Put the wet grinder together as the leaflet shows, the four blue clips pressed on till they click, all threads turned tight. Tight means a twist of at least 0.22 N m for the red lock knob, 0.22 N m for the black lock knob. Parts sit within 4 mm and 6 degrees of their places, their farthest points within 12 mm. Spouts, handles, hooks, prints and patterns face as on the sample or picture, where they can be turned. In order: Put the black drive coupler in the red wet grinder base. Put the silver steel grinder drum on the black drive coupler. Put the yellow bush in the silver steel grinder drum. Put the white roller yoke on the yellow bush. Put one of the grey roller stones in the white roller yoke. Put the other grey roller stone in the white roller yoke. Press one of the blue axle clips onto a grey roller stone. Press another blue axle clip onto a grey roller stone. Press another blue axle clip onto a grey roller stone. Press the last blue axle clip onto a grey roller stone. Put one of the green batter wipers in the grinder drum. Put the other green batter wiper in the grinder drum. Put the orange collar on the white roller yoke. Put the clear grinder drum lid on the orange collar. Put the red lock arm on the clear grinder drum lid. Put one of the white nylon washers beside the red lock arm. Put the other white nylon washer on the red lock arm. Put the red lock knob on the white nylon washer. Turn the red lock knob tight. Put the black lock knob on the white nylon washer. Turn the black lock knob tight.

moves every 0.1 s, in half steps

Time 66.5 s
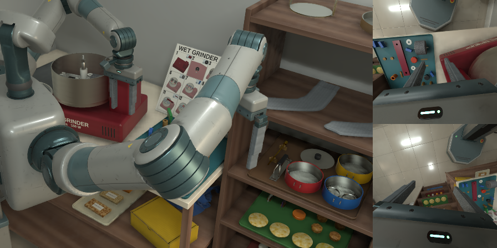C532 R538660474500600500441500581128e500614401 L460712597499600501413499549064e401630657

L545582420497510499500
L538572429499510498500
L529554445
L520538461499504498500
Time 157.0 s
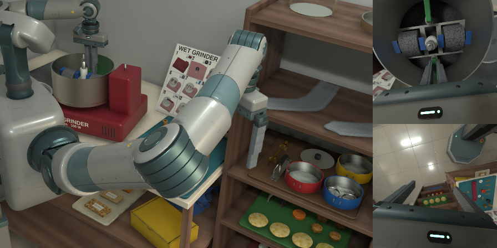C532 R538660474500600500441500581128e500614401 L419711671499600499404500528011e335654664

L501490496
hold
hold
L499494498
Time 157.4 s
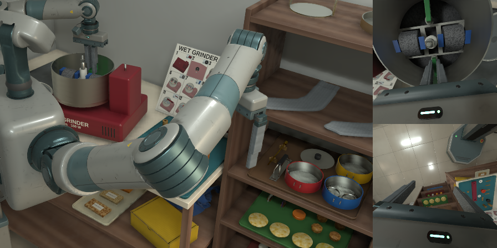C532 R538660474500600500441500581128e500614401 L419710671500600500405500530011e335654664

L499494498500500500510
hold
hold
hold
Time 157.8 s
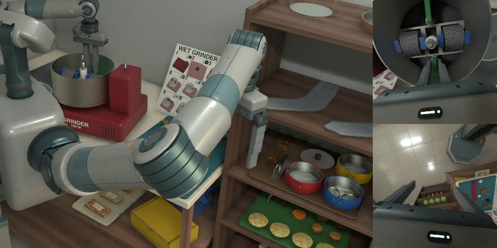C532 R538660474500600500441500581128e500614401 L419709671500600500405500530021e335653664

L502480495
L509442490
L528410477500502500500
L553396459500504500500e562432501
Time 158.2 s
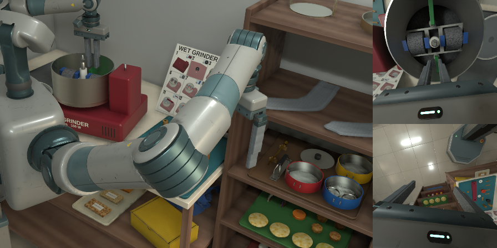C532 R537660474500600500441500581128e500614401 L422700669500600500405500530021e337651664

L574400446500506500500e583420500
L586404439500506500500e592416496
L593414434500506500521e597420492
L598424430500506500500
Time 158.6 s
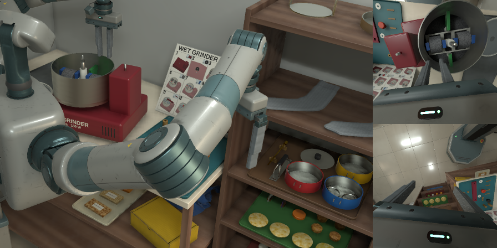C532 R538660474500600500441500581128e500614401 L436685660500600500406500534041e351637664

L603438426500508500500
L608452422500508500500
L613470419500508500500e619446476
L615484418499506498500e619452472
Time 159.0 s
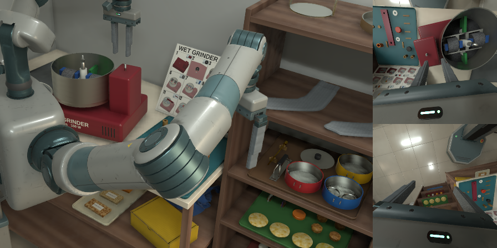C532 R538660474500600500441500581128e500614401 L455677647499600500407499538042e370627661

L615500418499506498500e619462470
L613514419499506498500e619476470
L612530421499508498500e621488471
L609544424499508498500e619500470
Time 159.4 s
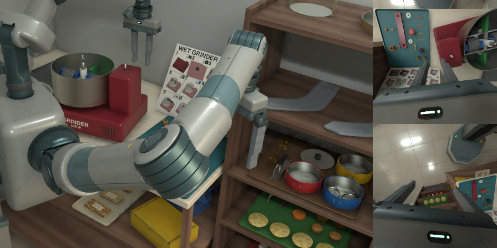C532 R538660474500600500441500581128e500614401 L474680634499600500409499541042e390621656

L606556428499508498500e615510471
L600568430499506498500e612520470
L594576432499506498500e608528469
L591584435499506498500e605534468
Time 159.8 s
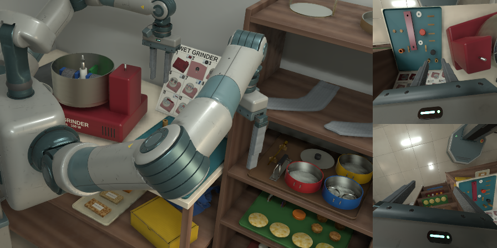C532 R538660474500600500441500581128e500614401 L491691622499600500411499545042e409623651

L588590438501506497500
L586592439501506497500
L586594439501508497500
L586594439499508498500
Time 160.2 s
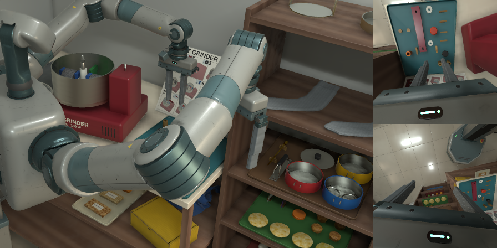C532 R538660474500600500441500581128e500614401 L506707612499600500412499548042e426630645

L586594439499508498500
L584592440499506498500e595558444
L584592440499506498500e593560439
L584592440499506498500
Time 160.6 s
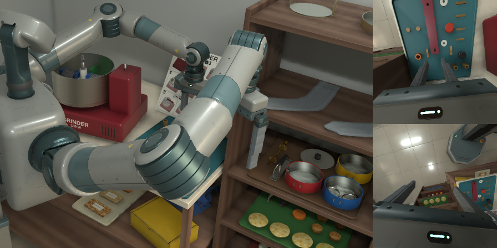C532 R538660474500600500441500581128e500614401 L521723601499600500414499551042e442640636

L581588443499506498500
L575580447501506497500
L562564459
L544546469501504497500
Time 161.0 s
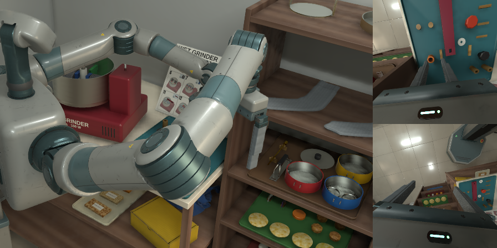C532 R538660474500600500441500581128e500614401 L533736593499600500416499554042e455650625

L527528482
L512514491
hold
hold
hold
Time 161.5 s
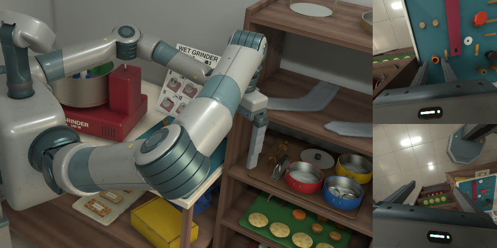C532 R538660474500600500441500581128e500614401 L536739591500600500416500555042e458654622

hold
hold
L496498501
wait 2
L495518504
L495538504
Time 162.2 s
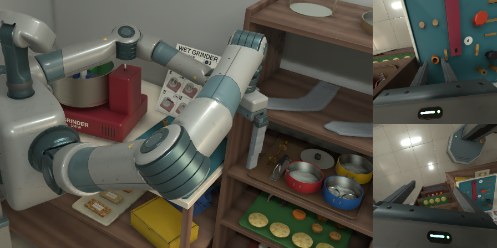C532 R538660474500600500441500581128e500614401 L536740592500600500416500555042e458654622

L494554502
L494556502
L496544501
L497530499
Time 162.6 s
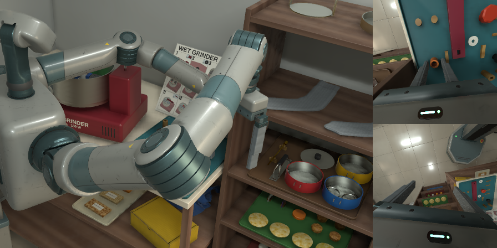C532 R538660474500600500441500581128e500614401 L535749592500600500416500555042e458659622

L497514499
hold
hold
L496498501500500500470
hold
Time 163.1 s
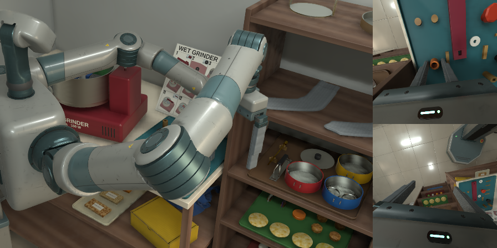C532 R538660474500600500441500581128e500614401 L535750592500600500416500555042e459661622

hold
hold
L498496501
L498486501
L497470499
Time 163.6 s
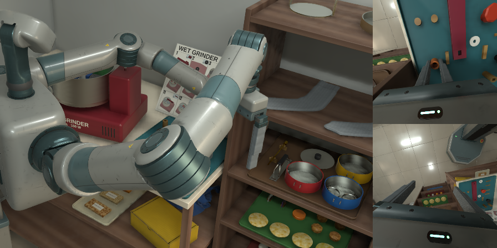C532 R538660474500600500441500581128e500614401 L535750592500600500416500555026e459660622

L497436499e494462496
L496410499e495448493
L496420501
L496452499
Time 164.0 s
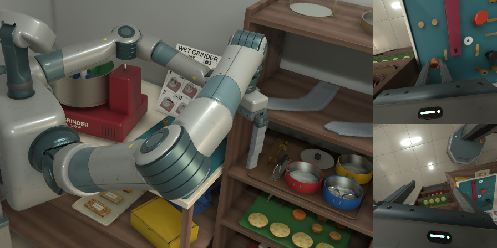C532 R538660474500600500441500581128e500614401 L535738592500600500416500555026e457653622

hold
L498496501
hold
hold
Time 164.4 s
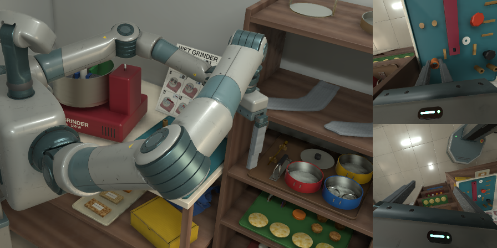C532 R538660474500600500441500581128e500614401 L535737592500600500416500555026e457652622

L464470517
L432442535499502498500
L405416549
L396410553498502501500
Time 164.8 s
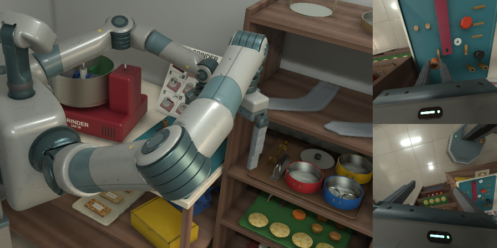C532 R538660474500600500441500581128e500614401 L527730596501600500417501555026e450646630

L394408553499502503500
L396408553e409440561
L396410553499504503500e403440556
L396410553
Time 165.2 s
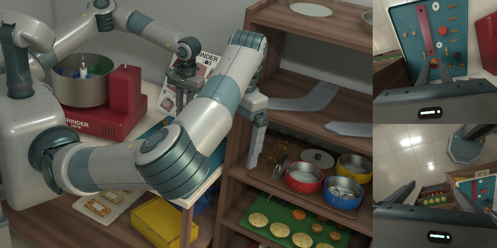C532 R538660474500600500441500581128e500614401 L511715605501600500417501556026e434635641

L393410552
L394408553501502502500
L394408553501502502500
L394408553501504502500
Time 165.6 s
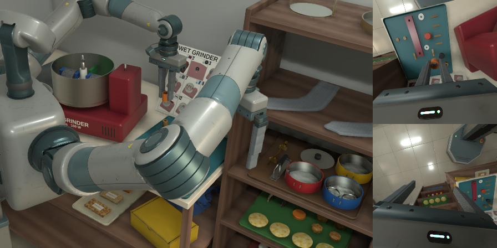C532 R538660474500600500441500581128e500614401 L494700614501600500418501557026e416627649

L394410553e392466531
L394410553e393468526
L394410553500502500500e393474522
L392412554e393482522
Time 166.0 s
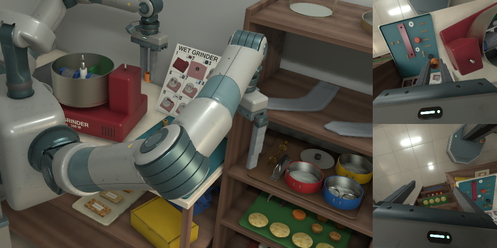C532 R538660474500600500441500581128e500614401 L477686622501600500419501559026e397622654

L388418555499504503500e392490520
L387426558499504503500e394496517
L381438560e391506516
L378450561e387516518
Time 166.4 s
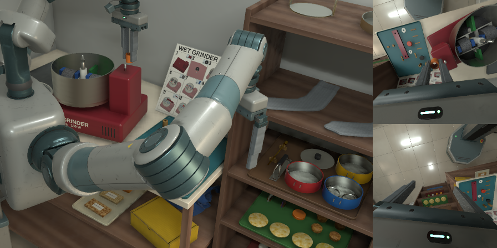C532 R538660474500600500441500581128e500615401 L459673632501600500420501560026e379621658

L373466565501502502500e383530519
L371482566e383542519
L369494567501504502500e384550514
L371498566e387556511
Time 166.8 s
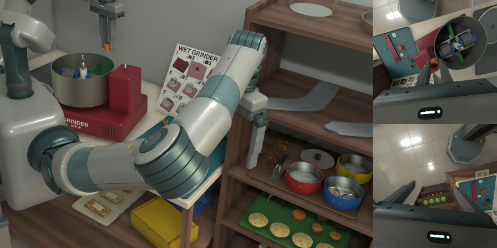C532 R538660474500600500441500581128e500614401 L438669643501600500421501561026e358627661

L381500560e398554507
L396498553501502502500e416550503
L421498539e439538501
L444498527e460528500
